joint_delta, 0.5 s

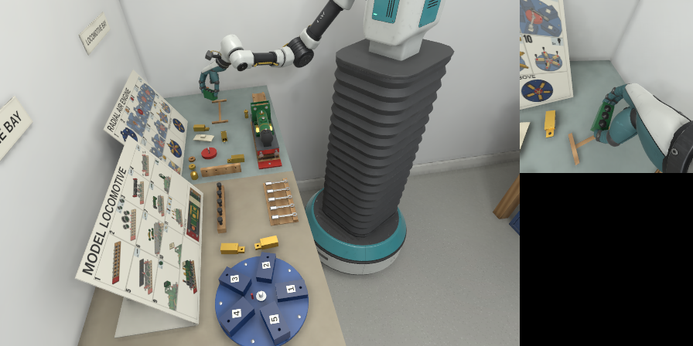R joints 15 29 91 -3 -82 79, 493 -499 971, 25 6 -97, 25 -97 0, 53, tips 15 13 124, 23 81 125, 6 81 125, -10 42 56, -22 42 51. Torso joints 449. Base. Camera 989 597 1553, -40 -62 -67, -80 60 -8

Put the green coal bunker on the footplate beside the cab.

R346482742556500382485t501522496i499489499m500489497r500500500l500500500 B500500500
